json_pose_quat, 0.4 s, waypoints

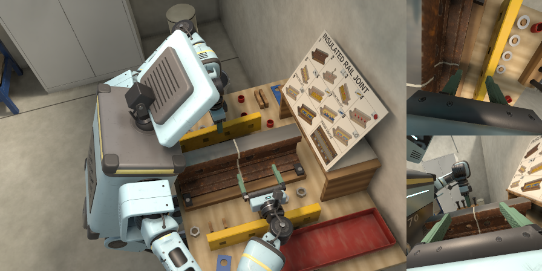R 418 -182 276, 0 100 0, 100 0 0, 110. L 359 132 188, 0 0 -100, -6 100 0, 54. Base. Camera 216 -765 1316, 5 61 -79, 96 -24 -12
{"right": {"position": [0.418, -0.182, 0.276], "rotation": [0.501, -0.500, -0.498, -0.501], "gripper": 0.110}, "left": {"position": [0.359, 0.132, 0.188], "rotation": [0.000, -0.028, 1.000, -0.001], "gripper": 0.054}, "base": [0.000, 0.000, 0.000]}

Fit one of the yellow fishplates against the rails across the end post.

{"right": {"position": [0.418, -0.181, 0.276]}, "left": {"position": [0.358, 0.186, 0.129], "rotation": [-0.001, -0.024, 1.000, 0.000]}}
